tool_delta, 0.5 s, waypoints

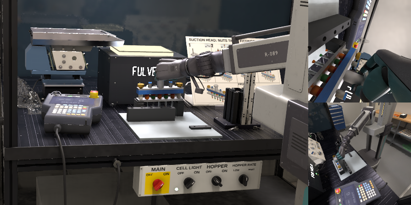R 45 360 1872, -24 39 89, -97 -1 -25, 2, tips 14 30 122, 16 62 122, 7 33 70, -8 29 64, -17 31 57. Base. Camera 509, 1 23 97, 100 -6 0

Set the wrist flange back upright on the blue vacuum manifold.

R502500500500500500498t504541476i509458478m500500500r500500498l501500501 B500500500
